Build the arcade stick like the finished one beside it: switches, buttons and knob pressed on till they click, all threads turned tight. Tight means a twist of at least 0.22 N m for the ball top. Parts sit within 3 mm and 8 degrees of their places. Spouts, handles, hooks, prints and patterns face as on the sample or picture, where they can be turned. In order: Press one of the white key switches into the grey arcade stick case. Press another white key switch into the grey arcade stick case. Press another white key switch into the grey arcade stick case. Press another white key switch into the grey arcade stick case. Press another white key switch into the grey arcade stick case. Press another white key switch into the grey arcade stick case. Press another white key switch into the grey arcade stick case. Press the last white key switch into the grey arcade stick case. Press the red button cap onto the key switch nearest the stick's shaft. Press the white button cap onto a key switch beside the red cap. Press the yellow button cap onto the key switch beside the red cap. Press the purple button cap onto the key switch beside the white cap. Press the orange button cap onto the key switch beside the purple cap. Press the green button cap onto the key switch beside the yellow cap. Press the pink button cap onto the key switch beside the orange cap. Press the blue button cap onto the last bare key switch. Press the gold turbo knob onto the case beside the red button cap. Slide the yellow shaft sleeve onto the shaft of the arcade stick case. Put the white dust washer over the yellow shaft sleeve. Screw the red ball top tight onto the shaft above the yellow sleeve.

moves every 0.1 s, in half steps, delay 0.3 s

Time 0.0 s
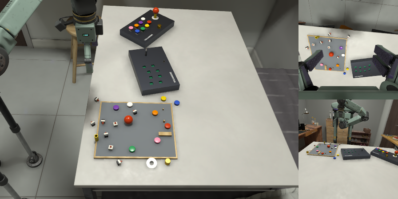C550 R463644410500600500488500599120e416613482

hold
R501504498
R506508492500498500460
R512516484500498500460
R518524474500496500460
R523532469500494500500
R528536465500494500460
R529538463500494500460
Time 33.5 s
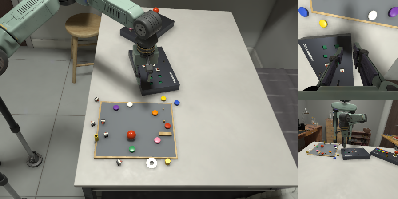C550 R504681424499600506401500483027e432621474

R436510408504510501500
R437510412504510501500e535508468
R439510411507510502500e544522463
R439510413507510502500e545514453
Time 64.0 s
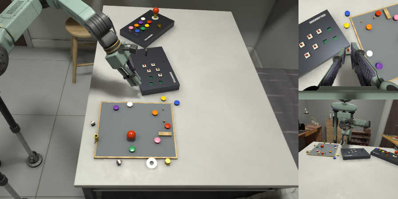C550 R504679425559579484473500404013e401640497

R573494526494484462500
R568504523494484464500
R564516522497486468500
R550528515499488475500
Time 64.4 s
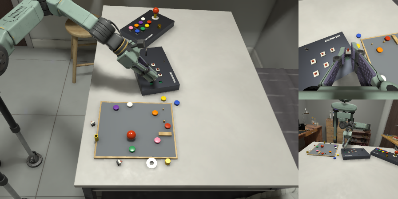C550 R519677431579560488484500401013e403652497

R531534508500492484500
R513528503500496492500
R504518501499500496513
R502508499
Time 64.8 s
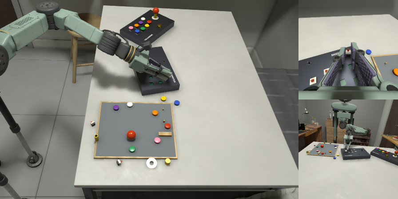C550 R531681435590543494494500400013e405668494

R500502500500500500500
hold
hold
hold
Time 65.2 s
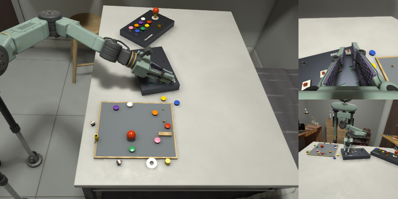C550 R532684435591540494494500400024e405671494

R500500500499500504500
R500500500501500512500
R502500499502500522500
R502500499502500529500
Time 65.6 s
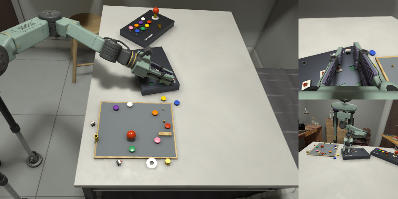C550 R532684435591541495494500400027e405670494

R500500500501500535500e534416495
R500500500502500537500
R501498502502500539500
R502498501502500537500
